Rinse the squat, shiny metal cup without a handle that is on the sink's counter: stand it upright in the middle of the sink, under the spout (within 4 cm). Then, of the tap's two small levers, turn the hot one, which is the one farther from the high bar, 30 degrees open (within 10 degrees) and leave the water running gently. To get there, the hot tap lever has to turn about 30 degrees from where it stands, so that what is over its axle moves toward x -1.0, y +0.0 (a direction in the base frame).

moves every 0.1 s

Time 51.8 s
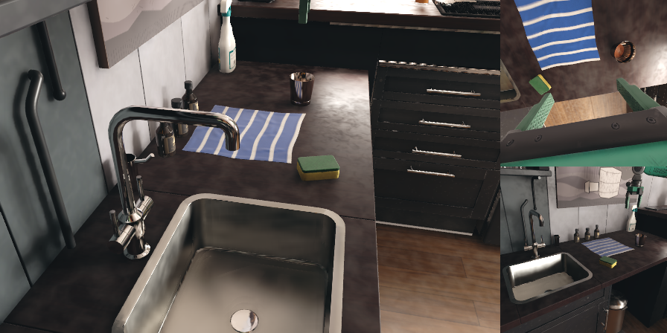C533 R536569549500600500517500598110e619523571

hold
R501504503500500501500
R502509508501501502500
R504519516501502505500
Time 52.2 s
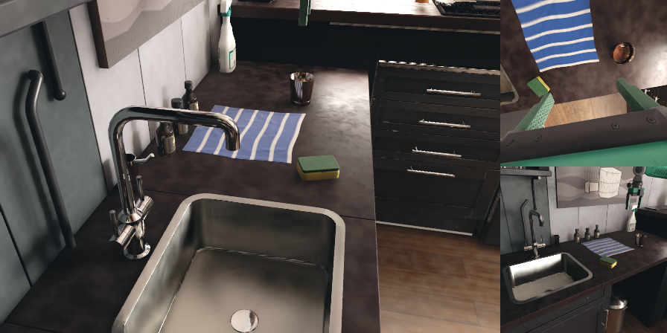C533 R537572551498600501518500598110e620524572

R506530524502503508500
R508537530503504509500e531520516
R508539532503504510500e533523515
R508541534503504510500e532526513
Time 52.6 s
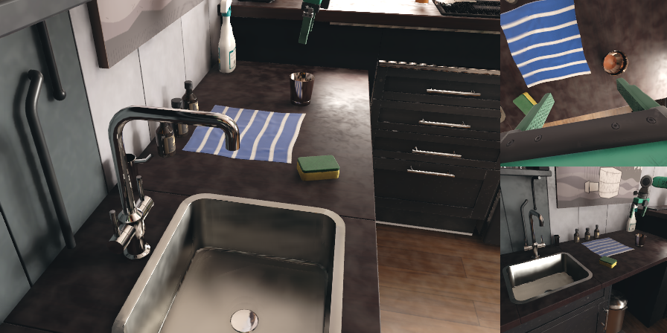C533 R540588565484599505524499597110e632533579

R508542533503504511500e534528511
R508542533503504511500e532527509
R509542533502504510500
R508541532502504510500
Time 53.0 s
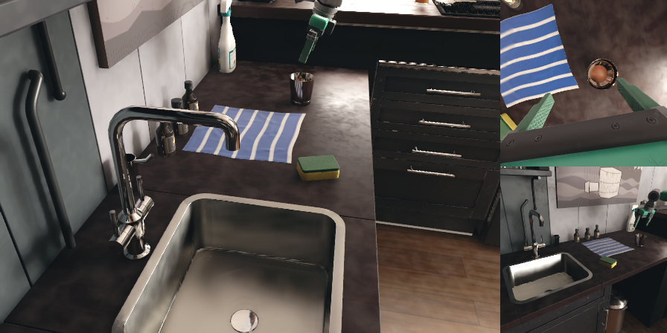C533 R543606579470595510530500595110e645545582

R508540530503504510500e526529501
R506532524503503508500e521520500
R504522517502502506500
R502511509
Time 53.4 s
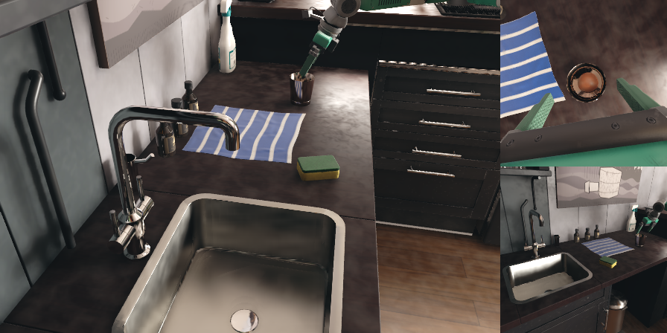C533 R545619588461591514533500594110e654555583

R501504504
hold
hold
R500501500
R499504501
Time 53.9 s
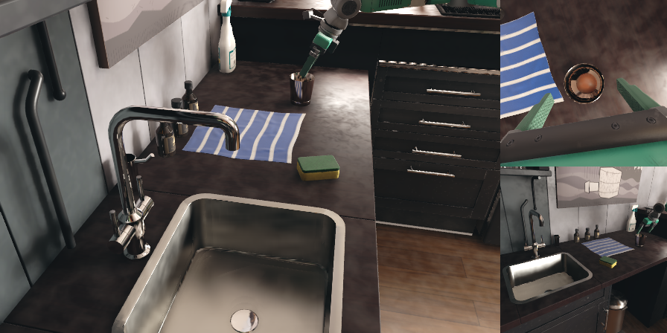C533 R545619589460591514533500594110e655556582

R497508502500501500500
R493516503
R490524504
R488527504
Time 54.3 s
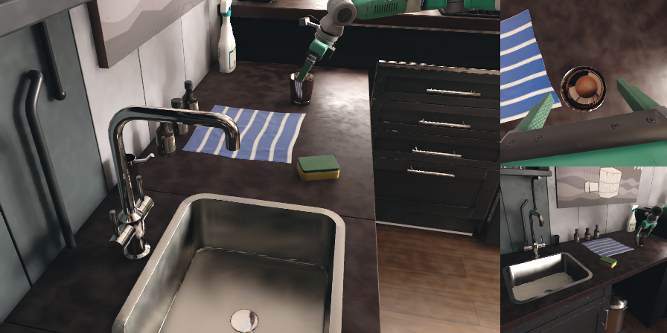C533 R543626590461591514534500594110e651560581

R489525504
R491519503e490509496
R495512502e494503498
hold
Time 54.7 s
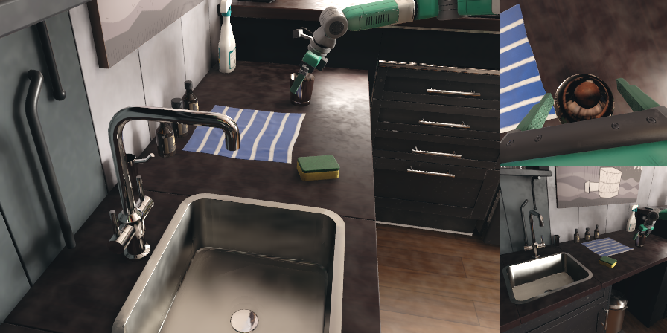C533 R539635591461591514534500594110e647564580

hold
hold
R500500500500500500460
R499500500500500500460
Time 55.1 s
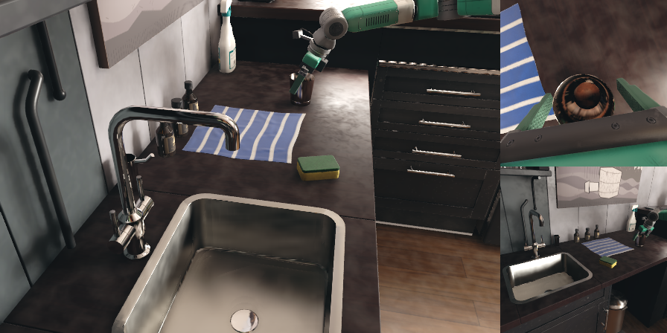C533 R539635591461591514534500594106e647564580

R499500500500500500460
R500500500500500500460
R501500500500500500490
R500500500500500500490
R500500500500500500490
hold
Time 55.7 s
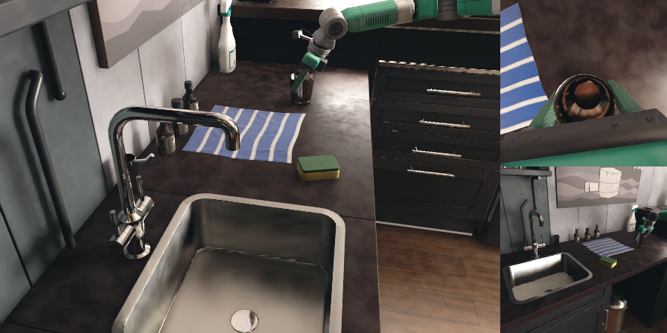C533 R539635591461591515534500594081e647564580

hold
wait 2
R500493500
R499484497
R497472489
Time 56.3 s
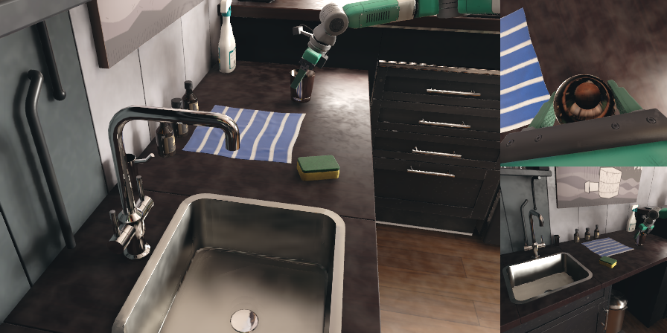C533 R539630590461591515534500594081e647563580

R495466479e498483503
R492469467500499500500e493484502
R489477456e486487500
R487485450e482492498
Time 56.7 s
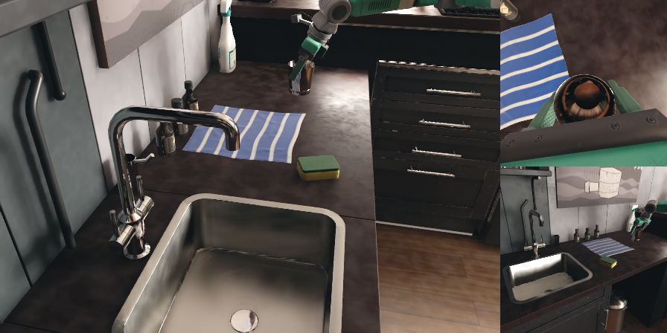C533 R535618574460591515534500594081e644557581

R487491449500499500500e479497496
R487495448e475500494
R487497447e474501493
R487497448e472502491
